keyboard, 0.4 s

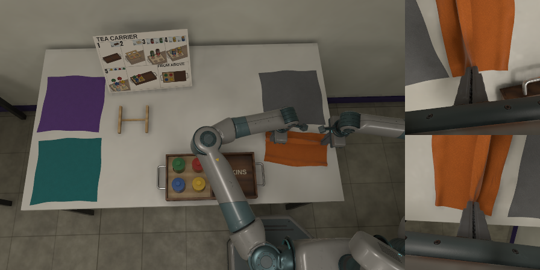R 561 1356 421, 0 100 0, 6 0 100, 2. L 325 1356 439, 0 100 0, -6 0 -100, 2. Base. Camera 1417, 0 95 32, 100 0 0

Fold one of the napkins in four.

R> f24 s32 e1 z2 L> f24 s31
